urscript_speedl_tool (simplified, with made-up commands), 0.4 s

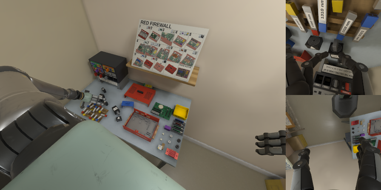R 410 325 45, 0 100 0, -83 0 56, 126, tips 0 -75 145, 23 74 147, 0 74 147, -23 74 147. L -411 734 573, 38 81 45, -88 16 45, 26, tips 0 23 145, 23 -103 129, 0 -21 146, -23 -102 129. Base. Camera 1654, 0 76 64, 100 0 0

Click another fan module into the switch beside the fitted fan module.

right: speedl(in_tool([-0.001, 0.001, 0.000, 0.00, 0.00, 0.00]), a=5)
right: rq_move(0)
right: set_thumb([0.000, 0.000, 0.000])
right: set_index([0.000, 0.000, 0.000])
right: set_middle([0.000, 0.000, 0.000])
right: set_ring([0.000, 0.000, 0.000])
left: speedl(in_tool([0.029, 0.010, 0.046, 0.00, 0.00, 0.00]), a=5)
left: rq_move(203)
left: set_thumb([0.000, 0.000, 0.000])
left: set_index([0.000, 0.000, 0.000])
left: set_middle([0.000, 0.000, 0.000])
left: set_ring([0.000, 0.000, 0.000])
set_base([0.000, 0.000, 0.000])
